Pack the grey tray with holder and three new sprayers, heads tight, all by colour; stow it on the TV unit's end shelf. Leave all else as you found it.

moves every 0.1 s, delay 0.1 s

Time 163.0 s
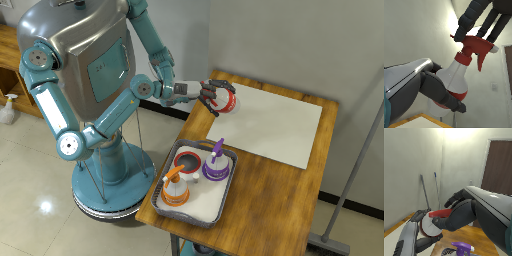C550 R515742491554567551584460464037t531522623i522576626m501572624e412755443 L532763500579520442448570452085t518506625i519401626m504411627e472790585

R500500496505479489500t487495501i500494500m503503501e491499496
R501499495504481489500t493497500i500494500e501510506 Lt499478502i501510502
R501500496504480489500i500494500m501501500e512523519
R501500496504479489500t499499500i500494500e520525526 Lt497478502m501511499
R500499498503482490500t500503500i499497499m500498500e519517522
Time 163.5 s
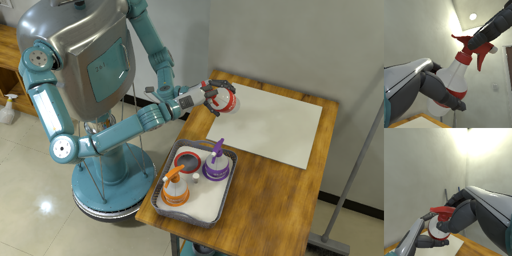C550 R514742490541552575583444495037t516518624i522567626m504574626e409758443 L532763499580519443448570451082t519502626i520401626m503410627e472789585

R500499500502488492500t500510499i499494498m500496499 Lt497480502
R499500500501494496500t501516498i499492497m500494499
Rt501515497i500491497m500495498
Rt501512497i500490497m500494499 L500500500
R500500500500500500500t500508498i500491498m500495499
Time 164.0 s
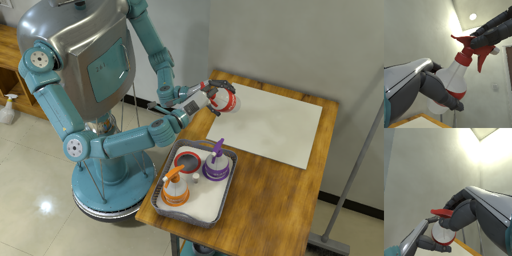C550 R514742489531545584575435508019t516531623i521561624m504569624e416763450 L532763499580519443448570451080t514501626i521402626m504410627e472790584

Ri500491498m500496500
Rt500506499m500497500
Rt500507498i499490497m500497500 L501500500500500501500
R500499500499502502500t500508498i499489497m500497500 L500500499500501503500
R501496501499504505500t500509498m500497500 L500499499499503506500
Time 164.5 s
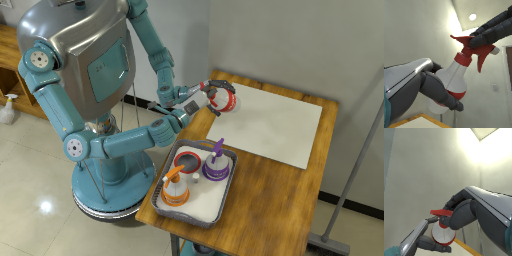C550 R514742489531545584576435507012t516534622i521559625m504563624e416763450 L532763499580519443448570451080t514501626i521402626m504410627e472790585

R502493503498507509500i500488497 L499499498498507510500
R503490505496509512500t501510497i499487496m500498500 L499498497497510513500
R505488506495513516500t501511497m500497500 L498497496495513517500e510497509
R507486507495515519500i499487495 L497497494495516519500e518493512
R509487507495516520500m500498499 L498497494495517521500e523490513
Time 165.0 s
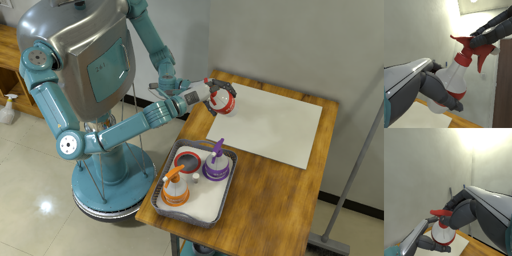C550 R516737491533557575588453497010t516534623i520558626m504560624e414753443 L531762497563531429427554459080t513501626i520402626m504410627e473790587

R511488506495517520500 L498497494495517521500e528486513
R513489505495518520500 L497497494495517521500e525486512
R514490504495517520500 L497497494496517521500t503480502i500509502e519489510
R514492503495515519500 L498497495496515519500e515491507
R512494502495513516500 L498497496497513516500t502484502i500507502m500510499
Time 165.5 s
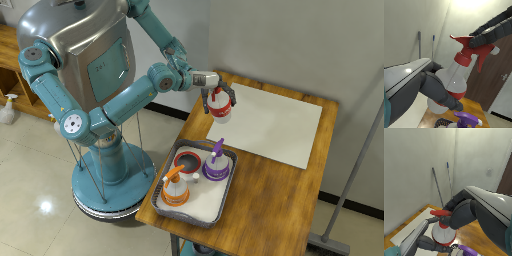C550 R522732493529575560595486472010t516534623i521558626m504560624e422732442 L527761493525540412404520482080t514501626i520401626m504410627e484784594

R509497501496510511500 L499498497498509512500t500494501i500504501m500504500
R505498501498507507500m500499500 L499499498499506508500t499500500i500502500m500499500
R502499500499503504500 L499499498499503504500t499499500i500502500
L499500499500502502500t500498501i500501500m500498500
Lt500497501i500499500m500497500
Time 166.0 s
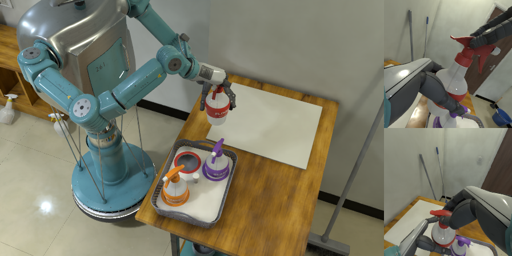C550 R525731493524581553591499460010t516534623i521558626m504560624e430722448 L526761492507539408400504494089t513508624i521399626m504409627e488782596

Lt500499500i500496498m500493499
L500498504t502506496i500486493m500482497
L499495510t502513493i500489493m500482496
L499492520t502513494i501486492m500487496
R500500500500501500500 L498488529500499500500t501505498i501495496
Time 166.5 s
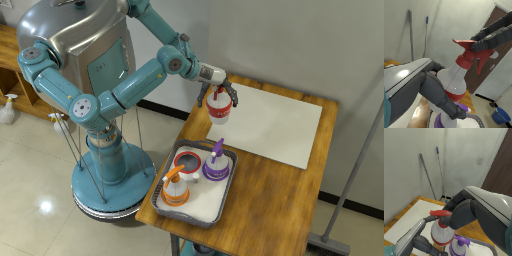C550 R525731493524581553592499460010t515534623i521557626m504561624e430722448 L526759495507539408400503494096t515517620i521389621m504391624e489781597

R497504499500502500500 L498487530498497500500t501499501i501500500
R493509497500503500500 L499488525495495501500i500504503
R487518492500506500500 L501496503493492501500e489508495
R481526488500510500500 L503505480491489501500t500499500e483511475
R474535484500514500500 L503508474492490501500
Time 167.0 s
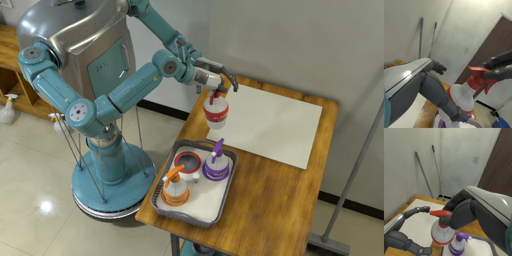C550 R522736491528581551588498453010t515534623i521557626m504561624e427725446 L526754504515532407401502485096t516519619i521388621m504388622e487783604

R468542481500516500500 L501506481495493500500
R466545481500517500500 L500503491
R467545482500517500500t503512496m500499500e469522486 L500501498499499500500
R471540484500515501500 L500500500
R476533487500512501500
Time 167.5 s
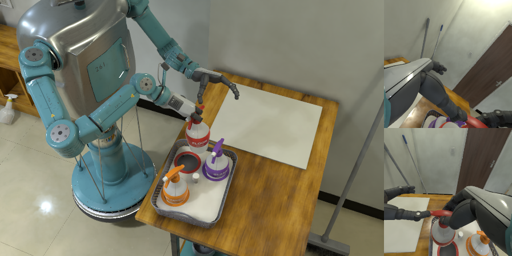C550 R506759481543581540571498429010t516534623i521557626m504561625e412737436 L527756497523526406403500476096t516518619i521388621m504388622e481786594

R483523491500508501500
R489515494500505500500
R495507497500503500500
hold
hold
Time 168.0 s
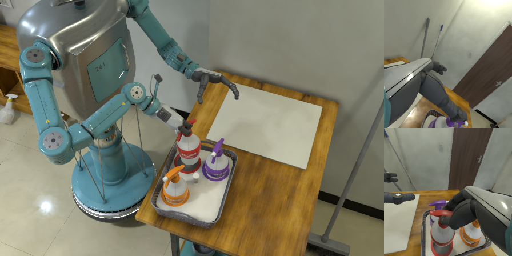C550 R499768477547581535562498421010t516534623i521557626m504561625e404743435 L527756497523526406403500476096t516518619i521388621m504388622e481786595

hold
hold
R500500500
hold
R500504501500500501500
R500508501500500502500
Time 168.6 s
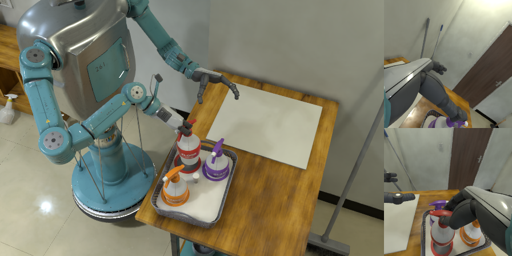C550 R499768477547581535562498421010t516534623i521557626m504561625e404743435 L527756497523526406403500476096t516518619i521388621m504388622e481786595

R500516501
R500523500500500501500
R499527500e497510502
R499527500
R500522500
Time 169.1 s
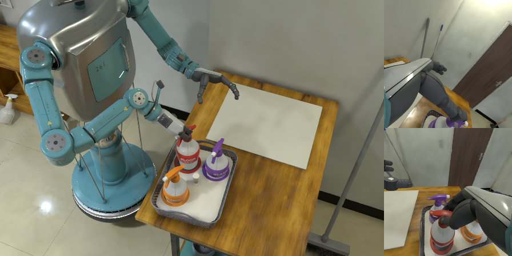C550 R499777477545582535562500421010t516534623i521557626m504561625e404747436 L527757497523526406403500476096t516518619i521388621m504388622e481786595

R500516500
R500512501
R500509500t503510497i499489496m500499500
R500506500t501504499i500495499m500499500
Rt500499500i500501500m500501500
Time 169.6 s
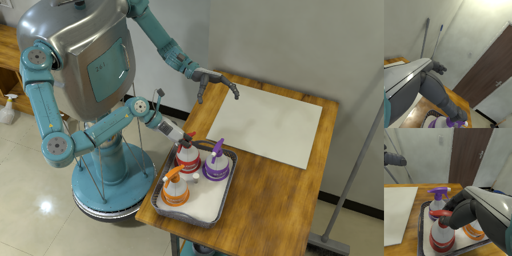C550 R499786477545582535562500421010t516534623i521557626m504561625e403751437 L527756497523526406403500476096t516518619i521388621m504388622e481786594

Ri500501500
Rt500498500i500502500m500502500
Rt500498500i500502500m500503500
Rt500495500i500505499m500505500
Rt500490500i500512499m500510500
Rm500508500
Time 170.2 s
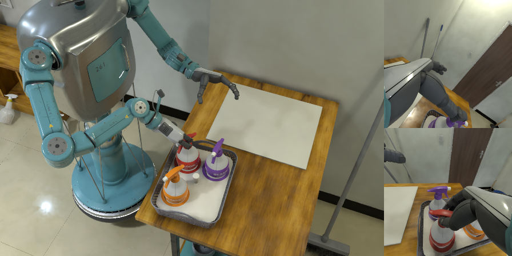C550 R499787477545582535562500421020t516529624i521562625m504565625e403751437 L527756497523526406403500476096t516518619i521388621m504388622e481786594

Ri500508500
Rt499498500
Rt499499501
hold
hold
hold
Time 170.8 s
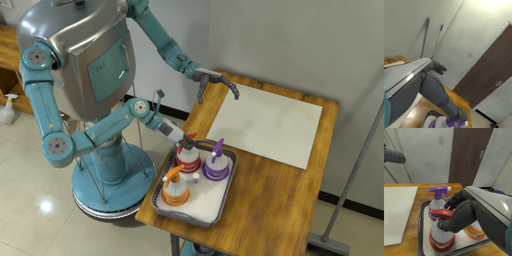C550 R499787477545582535562500421036t515521625i521572625m504572625e403751437 L527756497523526406403500476096t516518619i521388621m504388622e481786594

hold
R499494499t500505500i500496500m500496500 L499499500503502499500t500497502i500506503m500505503
R498485498499500500500t500506500 L498497500506503498500t500492504i500511504m500511503
R495473497498498501500i500495500m500495500 L495494499511506496500t500490505i500513504m500513503
R493467496496495503500t500503499i500499500m500499500e500476492 L493492498516509495500t500491503i500510502m500512501
R491474495490489507500t501508498i500495499m500498499e501472492 L491490498521511493500t500492502i500508501m500512500
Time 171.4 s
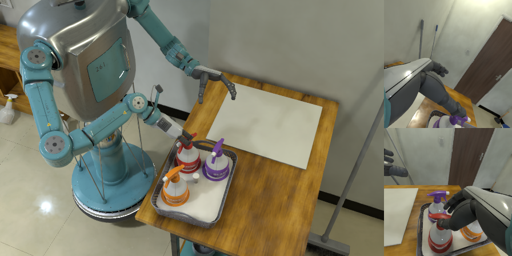C550 R497778476543583534563499423026t515527625i521568625m504568625e402748435 L525755496518536409402506483096t515511623i521400625m504399626e485784595

R489486496484482511500t499500500i500499500m500499500 L489489498525513492500t500491501i500511500m500511500
R488493496481479513500t500498500 L488490497526515491500t500489500i500511500m500511500
R487496496481478514500 L488492497526517490500i500511500m500512500
R487498496482477514500 L488496497526518490500t500494499i500511500m500512500e524467493
R488499495482476513500 L488498496525518490500t500491500i500511500m500512500e521467492
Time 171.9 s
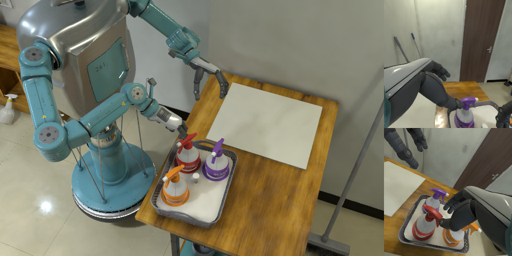C550 R490773473515597516586495450024t515527624i521566625m504567625e403735432 L519752496505572430404523516066t516497625i521415626m504417626e499770592

R488501493483475513500 L488501496524519490500t500489500i500512500m500512500
R487503493483475513500 L488503496523520491500t500489500i500512500m500511500
R487505493484475512500 L488505496522521491500t500490500i500506500m500506500
R487505493485474512500 L487507496521522490500t500489500i500505500m500504500
R487505492486474512500e499488499 L487508496520523490500t500489500
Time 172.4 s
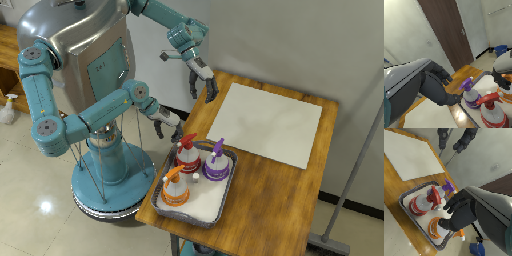C550 R482775468490598483599510498025t515527624i521566625m504567625e404727432 L511755495502595470426522563035t515481625i521431626m504432626e507753586

R488505491486474512500 L487508496520523491500t500495499i500507499m500503499
R489505490487473512500 L487509496519524491500t500499500i500501500m500500499
R489505491488472512500 L486511496518525491500t500498500
R490504491489472512500 L487512496517525491500m500499500
R490505491489472511500 L486512497517526491500i500499500
